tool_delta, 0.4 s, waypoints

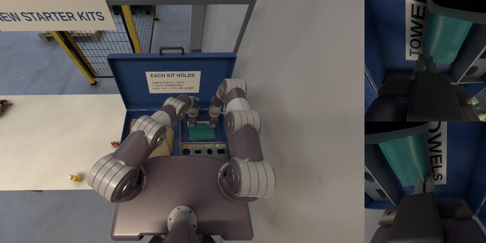R 201 917 452, 0 99 -17, -1 17 99, 9. L 67 916 454, 0 99 -16, 1 -16 -99, 12. Base. Head 0 62. Camera 1764, 0 88 47, 100 0 0

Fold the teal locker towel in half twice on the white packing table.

R500484459498500500496 L500515458503500500495
